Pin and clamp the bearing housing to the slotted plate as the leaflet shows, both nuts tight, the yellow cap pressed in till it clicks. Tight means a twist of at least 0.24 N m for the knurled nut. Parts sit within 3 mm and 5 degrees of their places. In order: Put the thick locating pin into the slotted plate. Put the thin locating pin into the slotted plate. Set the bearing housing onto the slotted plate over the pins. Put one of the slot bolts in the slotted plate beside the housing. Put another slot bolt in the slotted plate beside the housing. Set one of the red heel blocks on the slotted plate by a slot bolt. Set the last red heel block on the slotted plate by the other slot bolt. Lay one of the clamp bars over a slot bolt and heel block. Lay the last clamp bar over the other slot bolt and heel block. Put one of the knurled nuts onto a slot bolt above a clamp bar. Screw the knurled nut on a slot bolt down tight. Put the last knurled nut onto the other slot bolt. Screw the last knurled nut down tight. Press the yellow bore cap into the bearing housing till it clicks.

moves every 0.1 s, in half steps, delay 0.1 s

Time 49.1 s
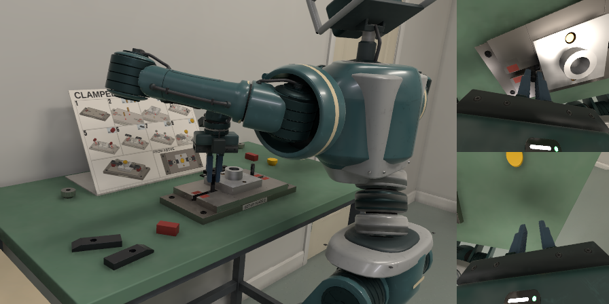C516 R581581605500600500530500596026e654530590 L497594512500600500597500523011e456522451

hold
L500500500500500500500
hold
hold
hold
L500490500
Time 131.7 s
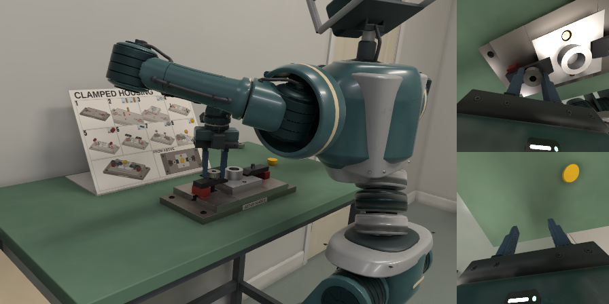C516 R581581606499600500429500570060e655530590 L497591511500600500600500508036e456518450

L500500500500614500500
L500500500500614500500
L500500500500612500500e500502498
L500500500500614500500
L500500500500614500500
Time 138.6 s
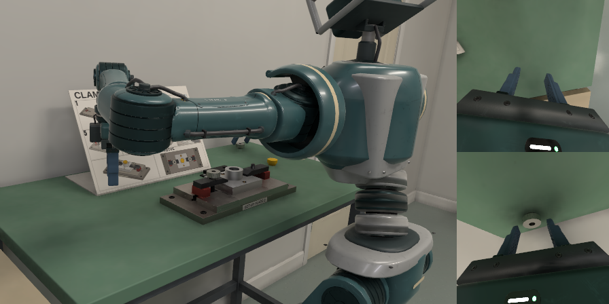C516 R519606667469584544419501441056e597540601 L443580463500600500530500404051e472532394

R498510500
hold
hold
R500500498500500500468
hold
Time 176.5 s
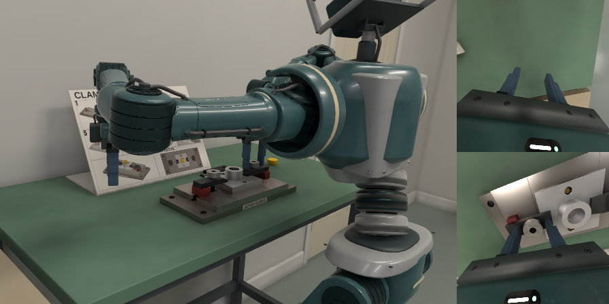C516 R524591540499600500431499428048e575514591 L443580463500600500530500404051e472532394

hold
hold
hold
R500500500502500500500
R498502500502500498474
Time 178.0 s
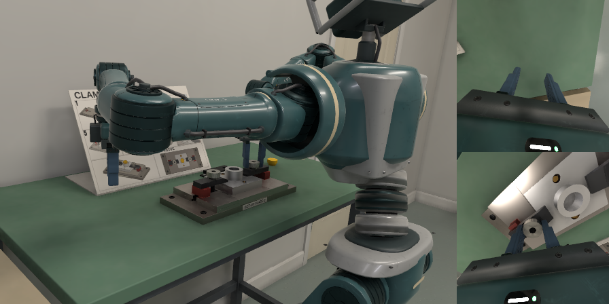C516 R524591540500600501403500474035e574513590 L443580463500600500530500404051e472532394

R500500500500614500500e499484494
R500500498500614500500
R500500498500616502500
R500500498500614502500
R498500498500616502500e497480490
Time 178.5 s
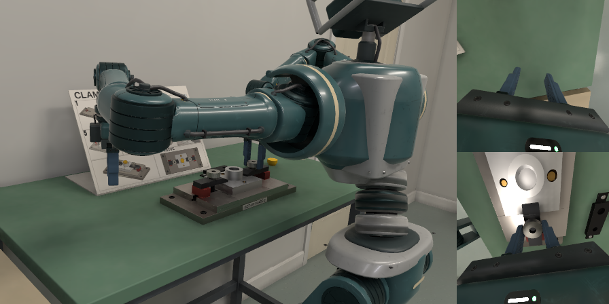C516 R524591540500600500428500570035e574509589 L443580463500600500530500404051e472532394

R498500498500616500500
R498500498500616500500
R498500498502614500500e496476486
R498500500502616502500
R500500500502616500500
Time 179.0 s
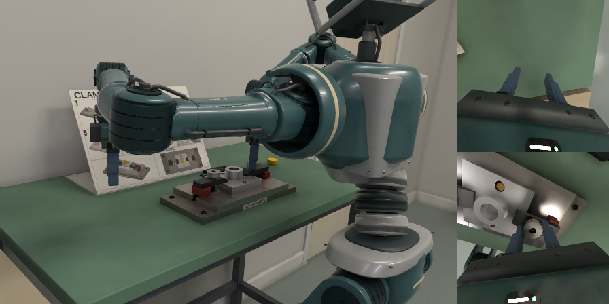C516 R524591540500600500524500597036e574504586 L443580463500600500530500404051e472532394

R500500500500616500500
R502500498500608500500e495474482
R500500498500568500500
R500500498500528500500
hold
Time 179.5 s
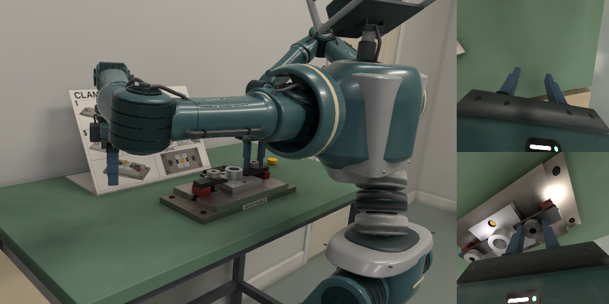C516 R524591540500600500587500549035e573498583 L443580463500600500530500404051e472532394

R500500500
R500500500500502500515
hold
hold
hold
hold
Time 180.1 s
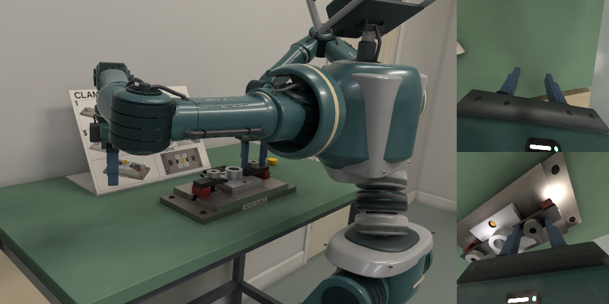C516 R524591540500600500588501548050e573498583 L443580463500600500530500404051e472532393

hold
R500490500
R500476500500500500508
R503458504
R506450511500498500500
R511464535502494500500
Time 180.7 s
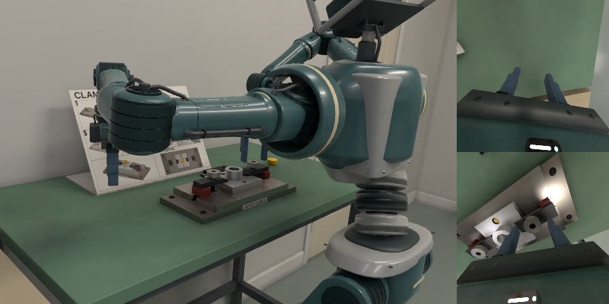C516 R524585541499600500588501548058e575496583 L443580463500600500530500404051e472532394

R516486556500490500500
R526508579500486498500
R529522591500482500500
R532528598500480500500
R530530599500482500500
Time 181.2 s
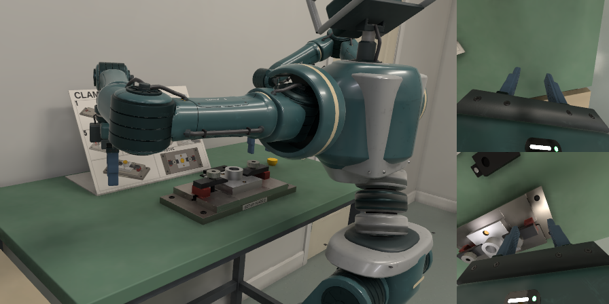C516 R530585559500600500581500558058e589498591 L443580463500600500530500404051e472532394

R531530601500482500500e563528527
R531530601500480500500e562538525
R531528601502480500500e562550525
R531530601502482500500
R529530601502482502500e553548517
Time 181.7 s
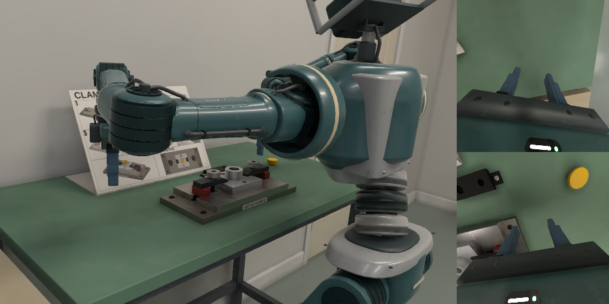C516 R538593585500600500570500571058e606509599 L443580463500600500530500404051e472532393

R530528599500482500500e548548513
R529524593500482500500e535534507
R526520585500484500500
R517514562502488500500
R512510539502492500500
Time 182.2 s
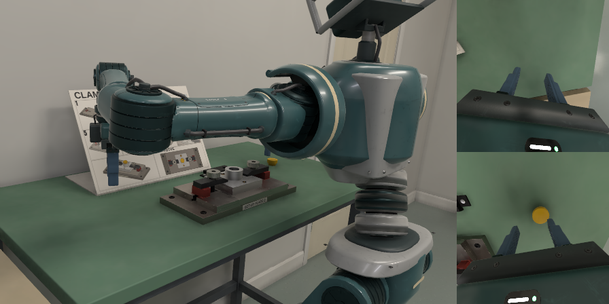C516 R546599609500600500558500581058e617519601 L443580463500600500530500404051e472532394

R505504518
hold
hold
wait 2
R500512500
R500524498
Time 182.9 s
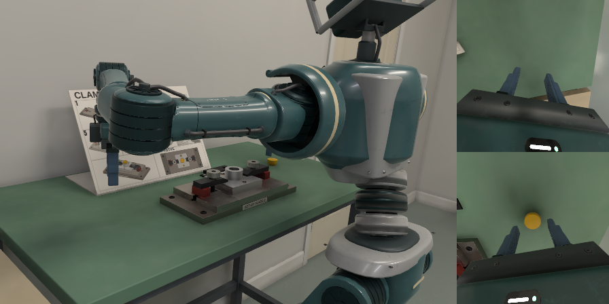C516 R547600613500600501556499583058e618520602 L443580463500600500530500404051e472532394

R500530498
R498528500500500502500
R498522502
R500516500
R500508500
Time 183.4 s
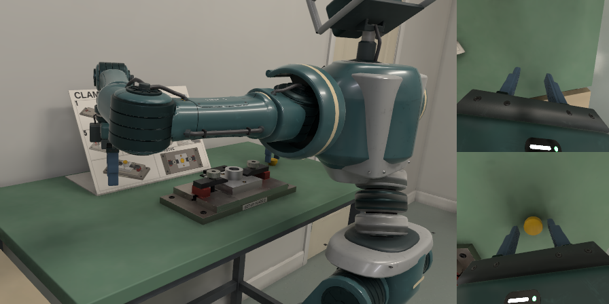C516 R547607613499600501556500583058e617523602 L443580463500600500530500404051e472532394

hold
hold
R500500500500500500468
hold
hold
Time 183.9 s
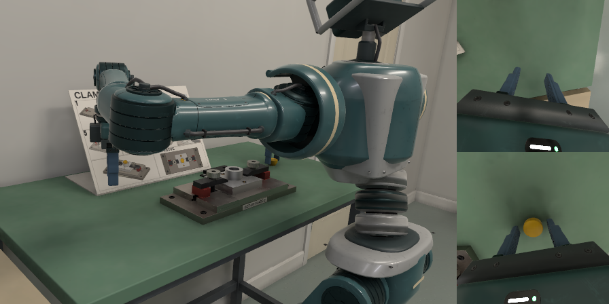C516 R547608613499600501556500583052e617523602 L443580463500600500530500404051e472532394

hold
hold
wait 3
R500490500
R499476496
R493452483
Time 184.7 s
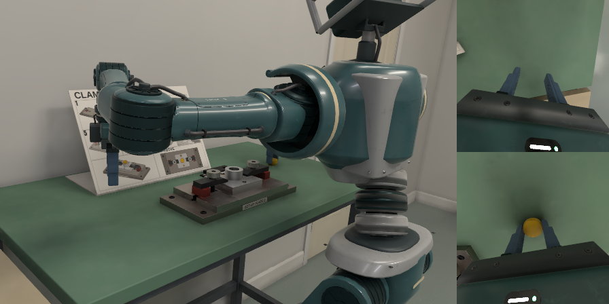C516 R547607613499600501556500583036e617523602 L443580463500600500530500404051e472532394

R487434466
R478424449
R473426435e483458492
R469432424498500498500
R468444418
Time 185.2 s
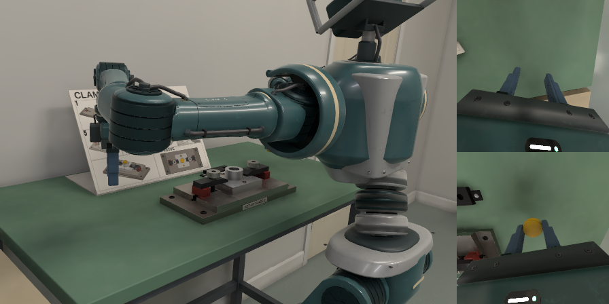C516 R543591603499600501556500583036e616516601 L443580463500600500530500404051e472532394

R463460410
R460474407
R458488403
R458498403500500500500e429476482
R459502401e424476477
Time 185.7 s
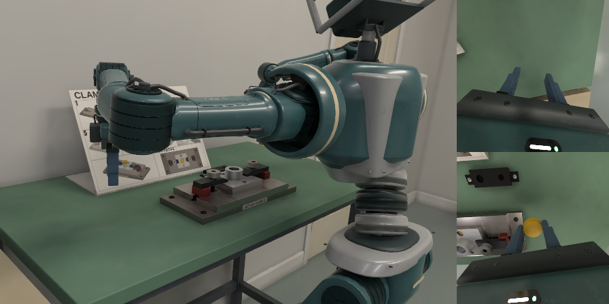C516 R533581579499600500557500582036e604508598 L443580463500600500530500404051e472531394

R459500401
R458498401
R458500401
R458500403
R458500403
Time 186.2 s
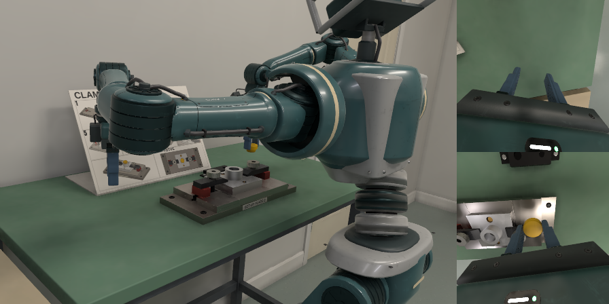C516 R521581553500600500557500582036e582504591 L443580463500600500530500404051e472532394

R460500407
R463502412e432492445
R469508428
R477514451
R488518475
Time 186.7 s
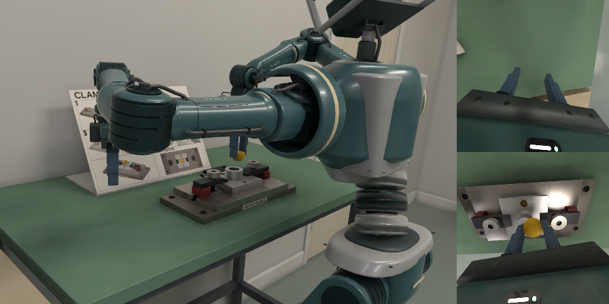C516 R511581529500600500556500583036e564502578 L443580463500600500530500404051e472532394

R495518491
R500512498
hold
hold
hold
R500502502
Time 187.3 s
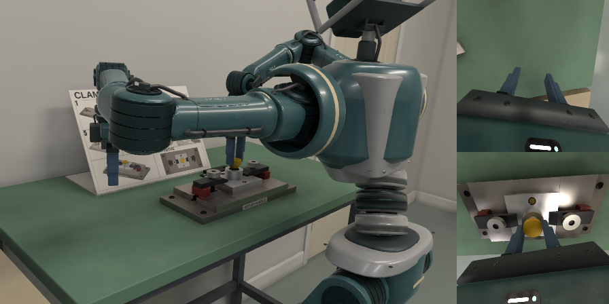C516 R509585526499600500556501583036e560504576 L443580463500600500530500404051e472532394

R500506502
R500510500
R500512500
R500514500
R500516500
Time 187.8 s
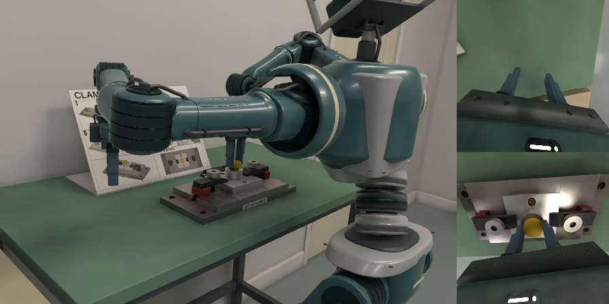C516 R509587526499600500556501583036e560505576 L443580463500600500530500404051e472532394

R500514500
R500510500
R500512500
R500514500
hold
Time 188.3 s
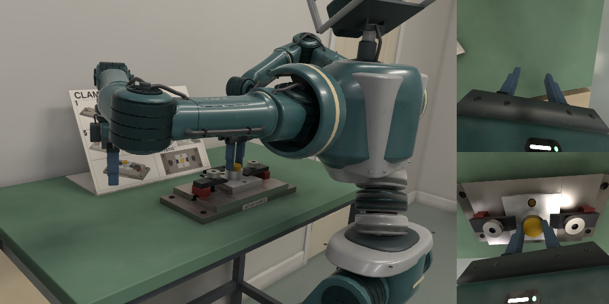C516 R509589526499600500556501583036e559506576 L443580463500600500530500404051e472531394

hold
R500504500
R500498500
R500496500
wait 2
R500496500500500498516
hold
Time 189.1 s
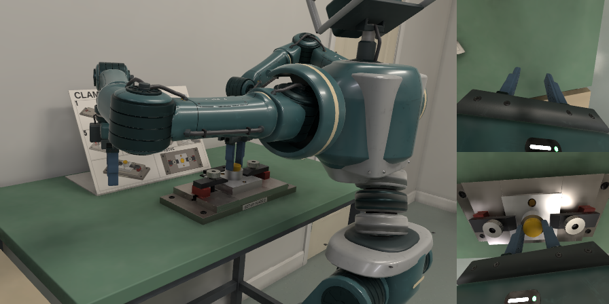C516 R509589526499600500556501583036e559506576 L443580463500600500530500404051e472532393

hold
hold
hold
hold
R500490500
R500476502
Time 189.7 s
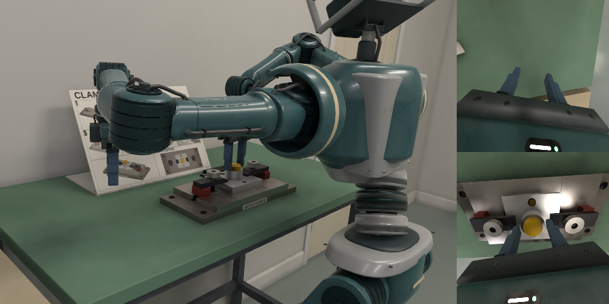C516 R509588526500600499556500583052e559506576 L443580463500600500530500404051e472532394

R507454505
R514436510
R531426520
R542426528
R540446527
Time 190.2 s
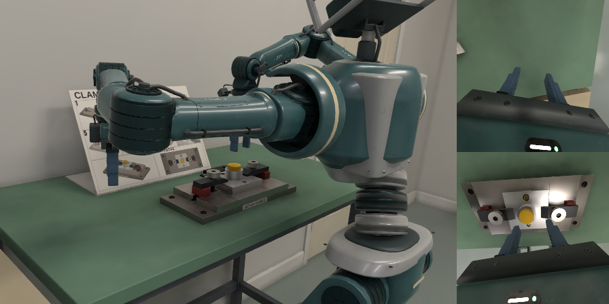C516 R514573529500600499556501583052e566500578 L443580463500600500530500404051e472532394

R529468518500500500500
R515486508
hold
hold
hold
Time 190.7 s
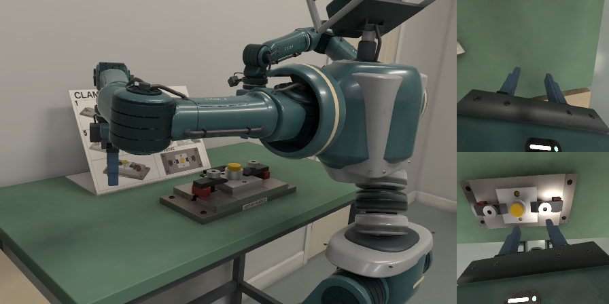C516 R519567532499600499557501583052e574496582 L443580463500600500530500404051e472532394

hold
hold
hold
hold
hold
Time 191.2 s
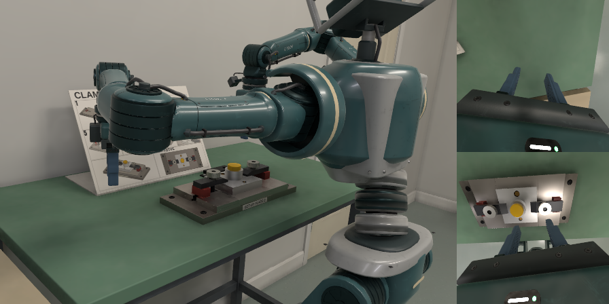C516 R519567532500600499557501582052e574496582 L443580463500600500530500404051e472532394

hold
hold
hold
hold
hold
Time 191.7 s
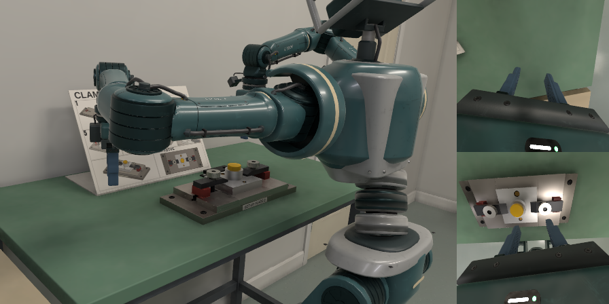C516 R519567532500600499557501582052e574496582 L443580463500600500530500404051e472532394

done
